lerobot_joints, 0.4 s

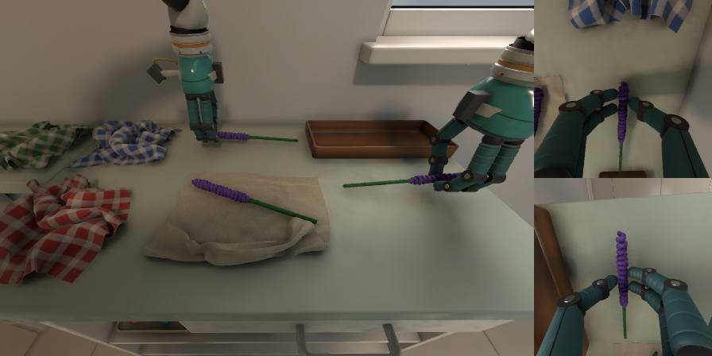R joints 72 69 -80 104 83 -70 -128, 433 -286 835, 1 0 -100, -100 0 -1, 13, tips 0 -16 145, 12 14 146, -12 14 146. L joints 92 32 -98 59 -79 66 43, 576 118 836, 4 1 -100, 100 -2 4, 13, tips 0 16 145, 12 -15 146, -12 -15 146. Torso joints 486. Base. Head 0 42. Camera 192 -1 1049, 74 0 -67, 0 -100 0
{"right_j1.pos": 71.6, "right_j2.pos": 69.4, "right_j3.pos": -80.2, "right_j4.pos": 104.2, "right_j5.pos": 82.7, "right_j6.pos": -69.9, "right_j7.pos": -128.4, "right_grip.pos": 10, "right_thumb_x.pos": 0.0, "right_thumb_y.pos": -15.7, "right_thumb_z.pos": 144.6, "right_index_x.pos": 11.5, "right_index_y.pos": 14.4, "right_index_z.pos": 145.5, "right_middle_x.pos": -11.5, "right_middle_y.pos": 14.3, "right_middle_z.pos": 146.5, "left_j1.pos": 91.9, "left_j2.pos": 31.8, "left_j3.pos": -98.4, "left_j4.pos": 59.0, "left_j5.pos": -78.6, "left_j6.pos": 65.6, "left_j7.pos": 43.0, "left_grip.pos": 11, "left_thumb_x.pos": 0.0, "left_thumb_y.pos": 15.8, "left_thumb_z.pos": 144.9, "left_index_x.pos": 11.5, "left_index_y.pos": -14.6, "left_index_z.pos": 146.0, "left_middle_x.pos": -11.5, "left_middle_y.pos": -14.6, "left_middle_z.pos": 145.8, "t1.pos": 485.9, "forward.pos": 0.0, "left.pos": 0.0, "turn_left.pos": 0.0, "pan.pos": -0.1, "tilt.pos": 42.0}

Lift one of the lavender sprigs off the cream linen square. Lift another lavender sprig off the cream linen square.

{"right_j1.pos": 70.3, "right_j2.pos": 69.7, "right_j3.pos": -81.3, "right_j4.pos": 102.5, "right_j5.pos": 82.0, "right_j6.pos": -67.9, "right_j7.pos": -129.8, "right_grip.pos": 0, "right_thumb_x.pos": 0.0, "right_thumb_y.pos": -14.0, "right_thumb_z.pos": 144.0, "right_index_x.pos": 11.5, "right_index_y.pos": 13.9, "right_index_z.pos": 145.8, "right_middle_x.pos": -11.5, "right_middle_y.pos": 12.4, "right_middle_z.pos": 145.4, "left_j1.pos": 90.2, "left_j2.pos": 29.4, "left_j3.pos": -98.4, "left_j4.pos": 54.8, "left_j5.pos": -78.9, "left_j6.pos": 64.7, "left_j7.pos": 41.2, "left_grip.pos": 0, "left_thumb_x.pos": 0.0, "left_thumb_y.pos": 13.0, "left_thumb_z.pos": 143.8, "left_index_x.pos": 11.5, "left_index_y.pos": -13.5, "left_index_z.pos": 145.0, "left_middle_x.pos": -11.5, "left_middle_y.pos": -12.4, "left_middle_z.pos": 145.2, "t1.pos": 485.5, "forward.pos": 0.0, "left.pos": 0.1, "turn_left.pos": 0.0, "pan.pos": -0.1, "tilt.pos": 42.0}
